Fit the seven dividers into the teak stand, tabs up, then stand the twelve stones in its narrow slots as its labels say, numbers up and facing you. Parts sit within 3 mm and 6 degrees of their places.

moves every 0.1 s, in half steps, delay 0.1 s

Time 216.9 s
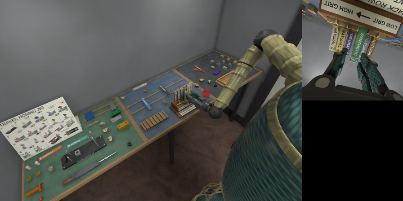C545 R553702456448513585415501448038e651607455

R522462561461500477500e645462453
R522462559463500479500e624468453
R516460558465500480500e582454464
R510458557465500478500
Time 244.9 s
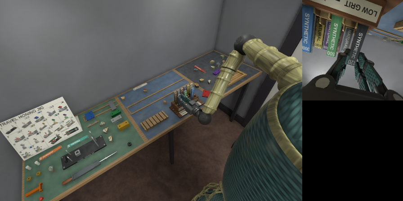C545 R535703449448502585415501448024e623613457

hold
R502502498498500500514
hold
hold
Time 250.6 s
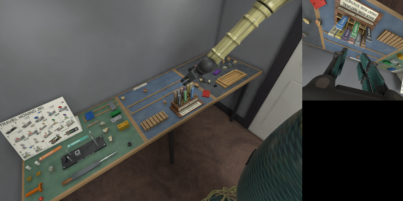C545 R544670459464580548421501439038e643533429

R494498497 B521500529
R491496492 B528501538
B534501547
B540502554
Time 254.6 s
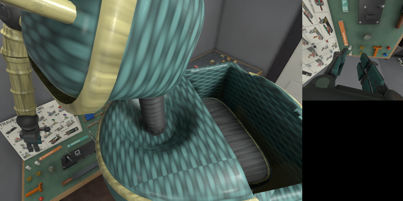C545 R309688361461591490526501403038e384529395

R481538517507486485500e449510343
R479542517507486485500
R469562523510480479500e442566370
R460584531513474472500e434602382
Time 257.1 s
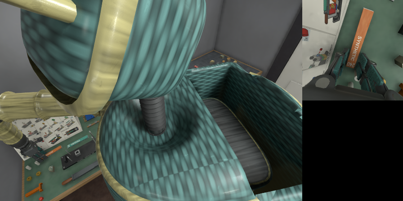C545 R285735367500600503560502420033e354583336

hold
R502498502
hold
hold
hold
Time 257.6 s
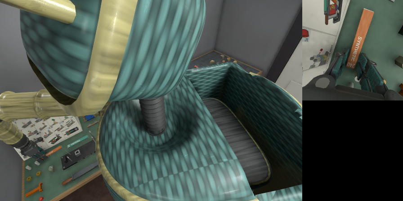C545 R285735367500600503560502420033e354582336

hold
R500500500500500500483
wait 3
R500496498
R500478498
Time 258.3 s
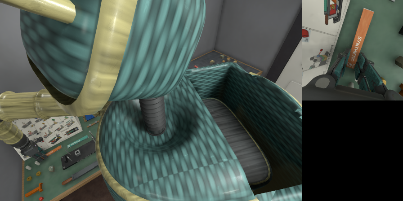C545 R285735368500600503560502420024e354583336

R502454498e508462489
R508422499e515436482
R515398497
R529384495
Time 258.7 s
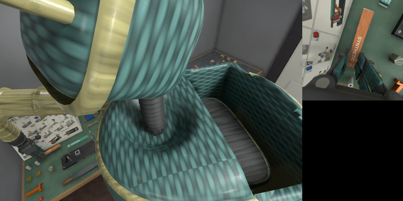C545 R285726368499600503560502420024e355575334

R543382496
R550382495e545390478
R550382495
R550382495
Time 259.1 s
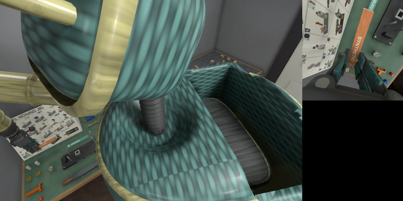C545 R293701367499600502560503420024e364551332

R550384495
R548390494e560412474
R543400496
R531426495
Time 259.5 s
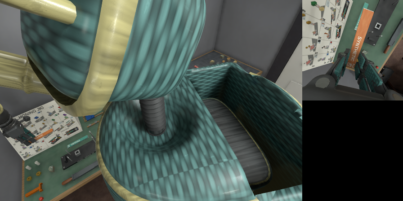C545 R304677366499600502560503420024e376529328

R519452497
R508478499
hold
hold
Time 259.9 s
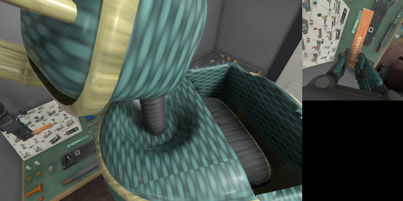C545 R309665365500600502560502420024e383520326

hold
hold
hold
B498500502
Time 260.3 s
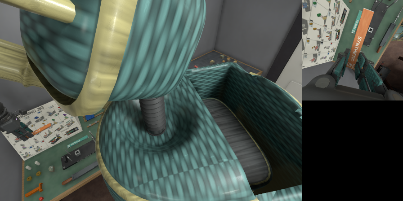C545 R309665365500600502560502420024e383520326

B492500508
B483500518
B474499529
R507494495 B466499538
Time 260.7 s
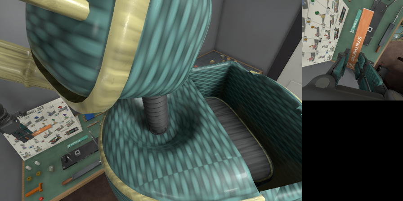C545 R310666362500600502562502422024e386520324

B458498545
R503498496 B451497553
B444497558
R502496498 B439496561
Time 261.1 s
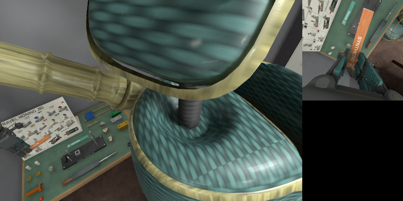C545 R321666338500600502572502431024e401520311

B435496567
B432495570
B430495571
B430495571
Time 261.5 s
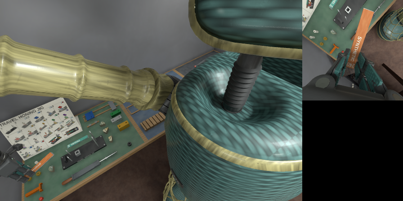C545 R344665307499600502584502446024e427521297

B430495570
B432495569
B435496565
B440496560
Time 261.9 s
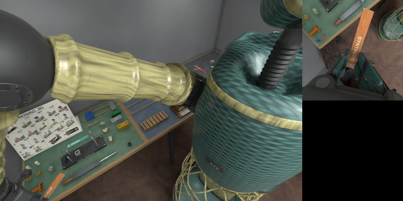C545 R375665280498600502594502466024e459521288

B445497556
B451497550
R498500502 B458498543
B466498534
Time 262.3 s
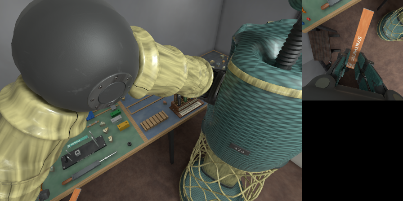C545 R403665264498600502598502483024e484521286

R498502502 B474499525
B483499516
R495502503 B492499507
B497499499
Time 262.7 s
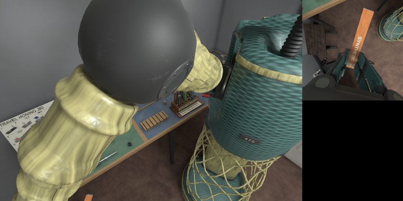C545 R418665259498600501600502491024e497520287

B495499490
B490499480
B484500469
R503494507 B479500457
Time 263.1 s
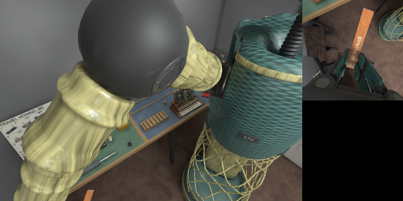C545 R416666265498600502599502488024e496521292

R501496506 B475501447
R499498504 B472501438
R499500504500502500500 B468502431
R502498502 B465502424
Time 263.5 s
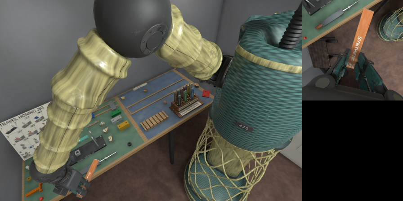C545 R410665301498600502597502474024e493520317

B462503420
B460503417
R504498501 B459503415
B459504415
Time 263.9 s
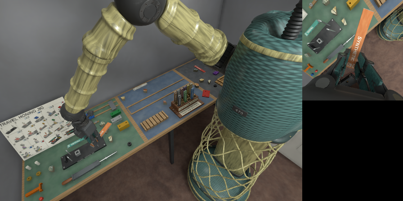C545 R411665359499600502588502453024e495520355

B459504415
B460504419
B461503424
B463503429
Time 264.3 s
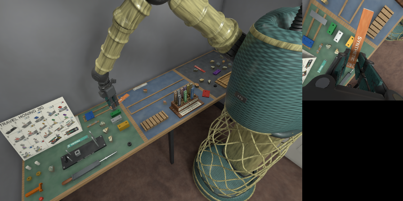C545 R426665420499600502574502433024e507520395

B467503434
B470503441
R498500498 B474502450
B478502460
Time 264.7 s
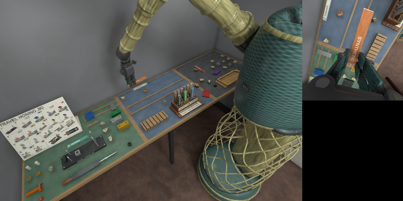C545 R451665466500600502559502419024e524520425

R497498493 B483502468
B488501478
R497500495 B493501488
R495500495
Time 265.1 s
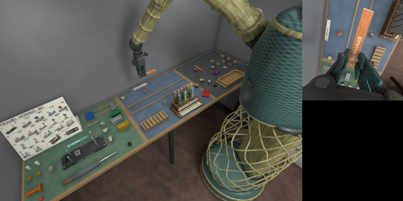C545 R466665486500600502550502414024e535520439

R497500495
hold
hold
R502498502500498500500
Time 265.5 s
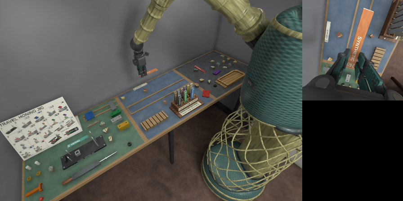C545 R467665487500600503550502413024e536521439

hold
hold
hold
hold
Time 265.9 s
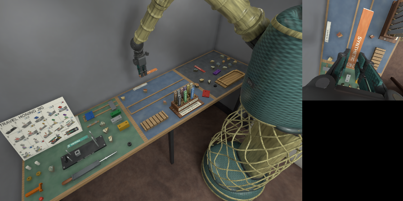C545 R467665487500600503550502414024e536520440

hold
R507500495498488502500 B500500500
R516504491497476506500
R527506487492462509500
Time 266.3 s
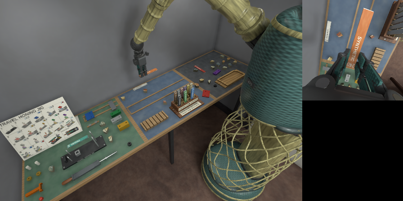C545 R467665487500600502553502415024e537520441

R534508482490450512500
R538508478486442512500
R541510475484438509500
R541508473482436509500e536488628
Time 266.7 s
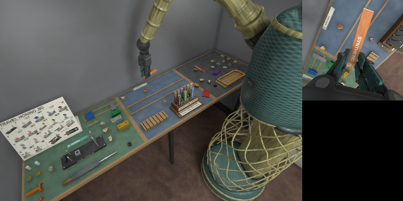C545 R474667483492600494579502439024e543512459

R541508473481434507500e534498626
R541506473481434505500e529510619
R543506473479436502500e525518608
R544504471480436498500
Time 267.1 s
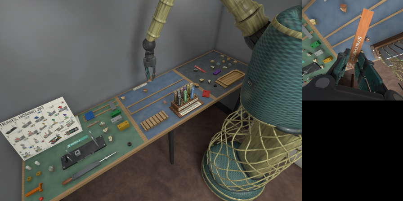C545 R483669477494597477599502483024e550511486

R544504471480436496500
R544504471481436495500
R545502474481436493500
R543500473481434491500e487532528
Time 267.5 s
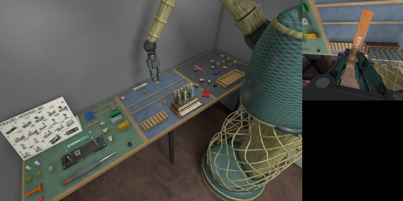C545 R493671471510593464595502531024e553517503

R543502473484434489500
R544500471486436485500
R546500472489436484500
R544498471489436484500
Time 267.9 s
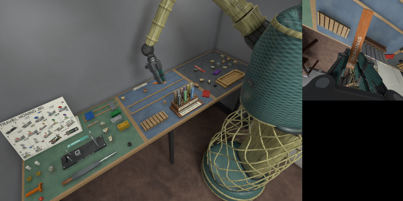C545 R502671466536586464569501572024e549524507

R546498472491436482500e460520460
R544496471493436481500e460518450
R544496471495436481500e463528469
R543498473498434479500e466538488
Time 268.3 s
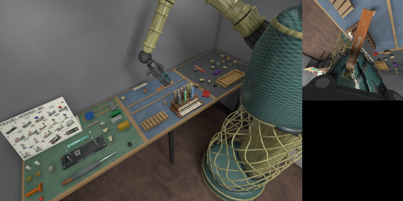C545 R512671460560578482528501596024e542528500

R543498477500434480500e464540485
R540500479504436480500e463542481
R538500478505436481500e462534463
R538502478507436481500e461536456
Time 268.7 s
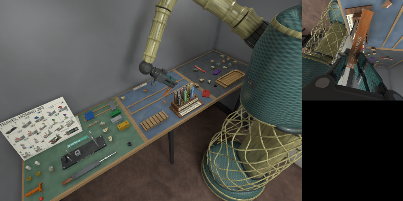C545 R521670455572568515479501598024e534536497

R538504478509436481500e462526438
R536506482511436484500e465510412
R533506484515436486500e468504395
R531508483517436487500e472504385
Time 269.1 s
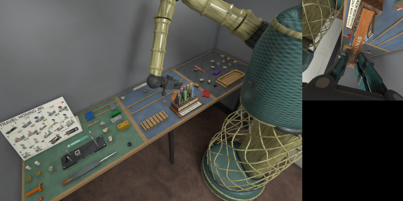C545 R529671451564556553436501577024e526541483

R531510487517436487500
R528514491518436491500
R526518492519436493500
R523522496521436496500e486528372
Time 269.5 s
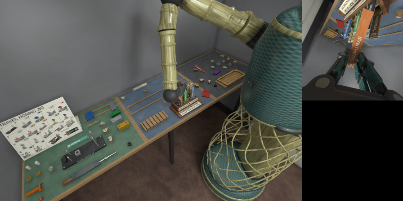C545 R536674449534543584407500538024e521543457

R519524497521438498500e493538371
R518526499520438500500e497548367
R518528501522436502500e500560364
R518528501521438506500e503578369
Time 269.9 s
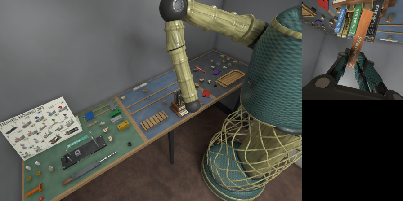C545 R540679449491528596400500491024e520551429

R516528501523442508500e492606407
R509526506527460511500e489616435
R500528512530478515500e498610435
R499528508526492515500e504594446
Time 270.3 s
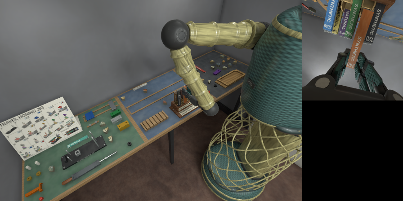C545 R543685449452509588412500452024e519571407

R502526498520498512500e502574464
R502516498
hold
hold
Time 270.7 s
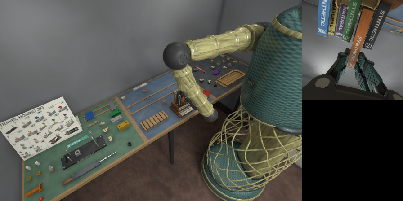C545 R543690450449492586414500449024e519587398

hold
hold
R500504498
R502510500
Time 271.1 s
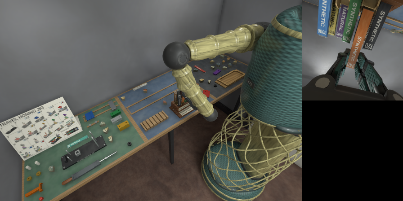C545 R543690450449492586414500449024e519587399

R502512500
R500510500
R500508500
R500510502
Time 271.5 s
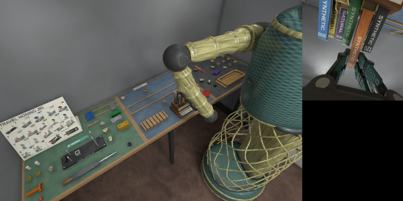C545 R543693450449492586414500449024e519589398

R500510502
R498510502
R498510502
R500510502
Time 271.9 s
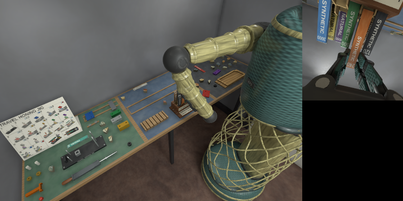C545 R543695451449492586414500449024e519591398

R502510500
R500508500e497510506
R500508500498500500500
R500510502
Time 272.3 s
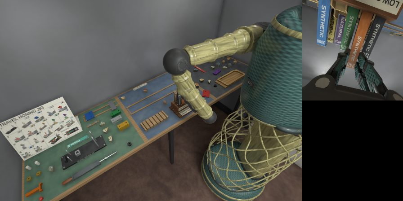C545 R543697451449492586414500449024e519594398

R500510502498500500500
R500508502498500498500
R500508502
R500510502498500500500
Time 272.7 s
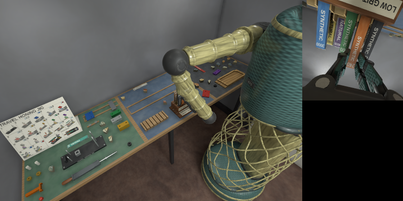C545 R542699451449494586414500449024e518595399

R498510502498500500500
R498508500
R500508500498500500500
R500508502
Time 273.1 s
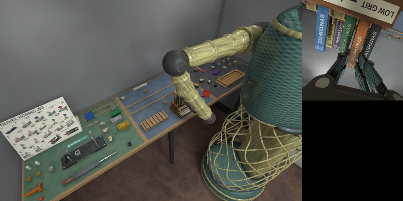C545 R542701452449495586414500449024e518596399

R500510502498500498500
R500510500498500498500e496508509
R500510500
R500510500498500500500
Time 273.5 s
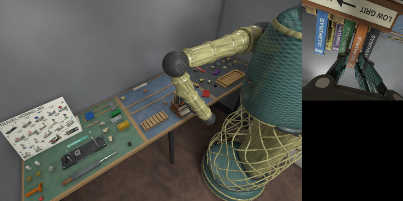C545 R542703452449496586414500449024e518598400

hold
hold
hold
R500502502494500497500
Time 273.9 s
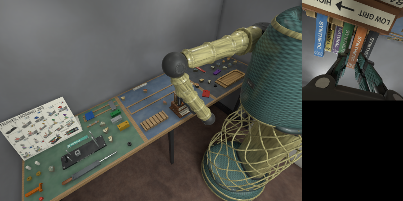C545 R542705452449497586414500449024e518599400

R499502504491500494500
R499502504491500494500
R500504500495500495500
R500504498496500497500
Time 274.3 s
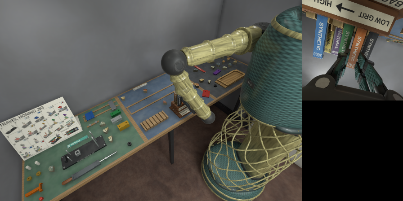C545 R541705453449502586414500449024e517596402

R501504496
hold
R502502498500500500514
hold
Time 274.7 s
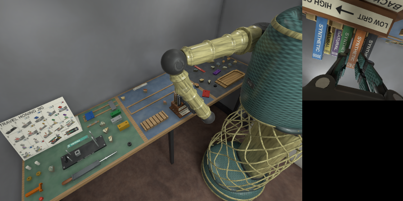C545 R541706453449503586414500449024e517596402

hold
hold
R500500498
R503498494
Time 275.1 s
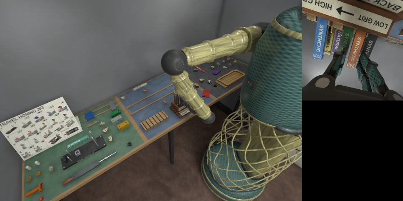C545 R541706453449503586414500449038e517597402

R506498489
R510498477498502500500e500496498
R512496470496506497500e499490504
R499484473493524495500e490454533
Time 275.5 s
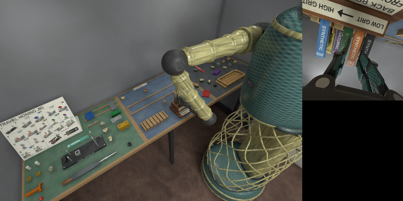C545 R543706449450505586413500450038e517597401

R480474478487546494500e480424576
R464466483481558493500e476408613
R460466487479562494500e479416626
R459466489478564496500e485426631
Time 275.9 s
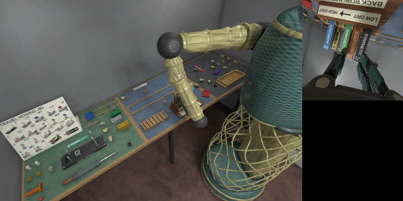C545 R539700444481516597402501481038e514583415

R461466489478564498500e491442628
R460472497477564502500e497454630
R460482509477564504500e502466635
R458488521479564506500e507480633
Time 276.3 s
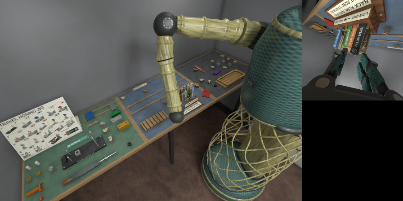C545 R530694442527532591404502527038e511570442

R457494527480564509500e511488632
R458498531479564513500
R457502537481564515500
R456504543485564516500
